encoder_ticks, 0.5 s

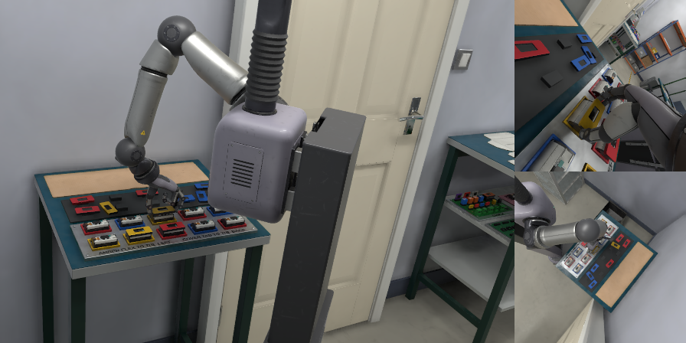R joints 125 8 16 120 130 55 9, 313 -177 895, -1 0 -100, -70 -72 0, 55, tips 13 6 105, 20 74 105, 5 74 105, -9 36 47. Torso joints 835. Base. Camera -201 1023 1626, 21 -89 -41, -95 -28 13
3471,2136,2232,3409,3527,2670,2154,55,13,6,105,20,74,105,5,74,105,-9,36,47,835,0,0,2048

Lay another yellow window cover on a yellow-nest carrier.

3454,2133,2230,3398,3522,2664,2156,40,14,18,103,19,68,105,5,67,104,-9,36,47,835,0,0,2048
